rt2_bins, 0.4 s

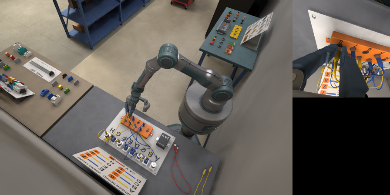R -117 -565 67, 38 -35 -86, 72 70 3, 12. Base. Camera 493 -655 1254, -52 18 -84, 25 97 5

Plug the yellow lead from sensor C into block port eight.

0 128 128 126 128 128 128 255 128 128 128
